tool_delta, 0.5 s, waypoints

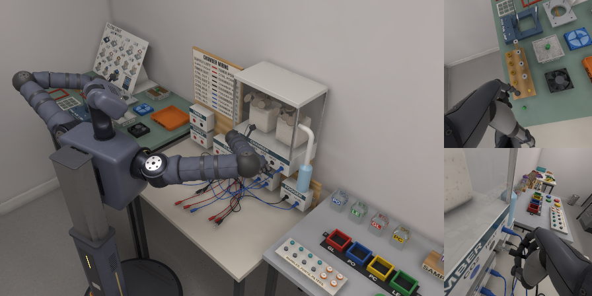R 198 1150 1335, 30 91 28, 70 0 -72, 1, tips 17 36 105, 18 58 109, 7 45 62, -11 43 55, -22 42 50. L -541 1076 1657, 51 85 -10, 75 -50 -44, 72, tips 15 12 123, 16 -106 124, 6 -44 74, -10 -40 66, -21 -39 60. Base. Camera 2133, 1 61 79, 100 -1 0

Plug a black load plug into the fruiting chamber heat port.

R510500512502506496499t503513494i503486492m500501500r500500500l500500500 L500500500500500500499t500500500i500500500m500500500r500500499l499500501 B500500500
